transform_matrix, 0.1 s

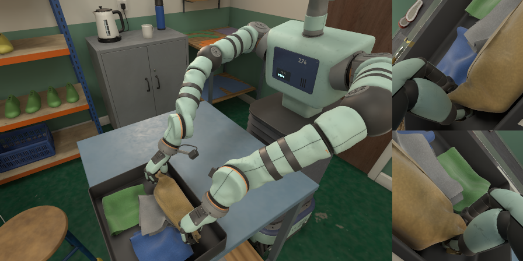R 690 20 24, 0 0 -100, 100 1 0, 0, tips 13 29 105, 18 42 105, 3 40 106. L 686 227 25, 0 0 -100, -100 7 0, 0, tips 13 -29 105, 18 -42 105, 2 -41 107. Base. Camera 822 475 576, -41 -68 -60, -85 52 -1
right matrix: -0.006 1.000 0.002 0.690 1.000 0.006 -0.001 0.020 -0.001 0.002 -1.000 0.024; gripper: 0.000; thumb: 0.013 0.029 0.105; index: 0.018 0.042 0.105; middle: 0.003 0.040 0.106
left matrix: -0.070 -0.998 0.001 0.686 -0.998 0.070 -0.004 0.227 0.004 -0.001 -1.000 0.025; gripper: 0.000; thumb: 0.013 -0.029 0.105; index: 0.018 -0.042 0.105; middle: 0.002 -0.041 0.107
base: 0.000 0.000 0.000

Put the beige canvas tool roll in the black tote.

right gripper: 0.011; thumb: 0.013 0.023 0.104; index: 0.018 0.055 0.106; middle: 0.003 0.058 0.106
left matrix: -0.068 -0.998 0.003 0.687 -0.998 0.068 -0.003 0.227 0.003 -0.003 -1.000 0.025; gripper: 0.010; thumb: 0.013 -0.024 0.103; index: 0.018 -0.056 0.106; middle: 0.002 -0.056 0.106
